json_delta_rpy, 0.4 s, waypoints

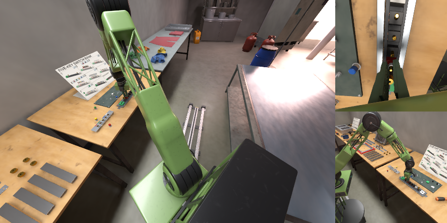R 820 -109 28, 0 1 -100, -65 -76 0, 11. Base. Camera -2 141 676, 50 -46 -74, -68 -74 0

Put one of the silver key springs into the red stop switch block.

{"arm": {"position": {"x": 0.1, "y": 0.0, "z": 0.1}, "grip": 0.21}}
